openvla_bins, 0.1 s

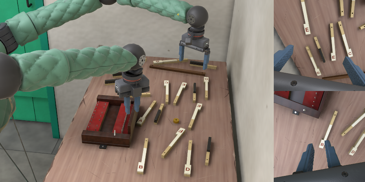R -17 64 1435, -1 85 53, 91 -21 36, 24. L 242 -124 1738, -1 85 53, -77 -35 54, 110. Base. Camera 1024, 1 -85 -53

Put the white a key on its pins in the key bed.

132 125 147 127 141 136 57 132 127 143 128 116 121 255 128 128 128
